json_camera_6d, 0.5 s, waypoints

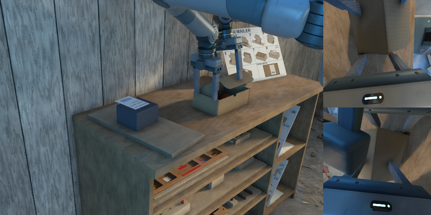R 296 -132 1404, 16 96 23, -66 -7 75, 90. L 184 -56 1356, 4 88 47, 68 32 -66, 85. Base. Camera 583, 3 -91 -41
{"right": {"position": [0.296, -0.132, 1.404], "rotation": [-0.738, 0.264, -0.621, -0.657, -0.070, 0.751], "gripper": 0.090}, "left": {"position": [0.184, -0.056, 1.356], "rotation": [0.734, -0.345, 0.586, 0.678, 0.316, -0.663], "gripper": 0.085}, "base": [0.000, 0.000, 0.000]}

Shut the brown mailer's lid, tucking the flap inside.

{"right": {"position": [0.287, -0.114, 1.421], "rotation": [-0.741, 0.255, -0.621, -0.667, -0.392, 0.634], "gripper": 0.062}, "left": {"position": [0.183, -0.046, 1.359], "rotation": [0.733, -0.340, 0.589, 0.679, 0.317, -0.662], "gripper": 0.085}, "base": [0.000, 0.000, 0.000]}
